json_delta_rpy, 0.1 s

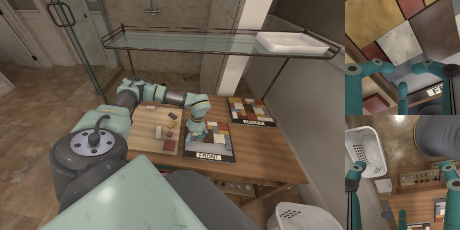R 367 -264 235, 0 0 -100, 0 100 0, 142, tips 0 -82 147, 71 41 147, -71 41 147. L 440 281 31, 0 0 -100, 63 -78 1, 38, tips 0 27 132, 24 -12 132, -24 -13 133. Base. Head 47 46. Camera 80 59 622, 47 51 -72, 73 -68 0

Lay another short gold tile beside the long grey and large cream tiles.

{"left": {"position": {"x": -4.9, "y": 9.3, "z": 6.0}, "rotation": {"roll": 0.0, "pitch": -0.1, "yaw": 1.5}}}
